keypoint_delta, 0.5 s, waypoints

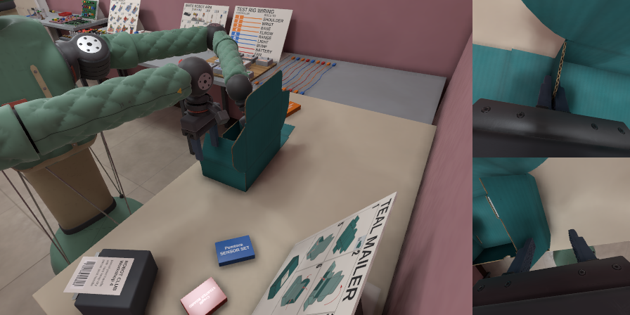R -107 452 613, 1 100 1, -54 1 -84, 60. L 77 567 800, 43 86 -27, -54 0 -84, 3. Base. Camera 586, -4 62 78, 100 6 0

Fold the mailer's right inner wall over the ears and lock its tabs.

R513533529547495480537493462 L500507499503500504498500496 B500500501
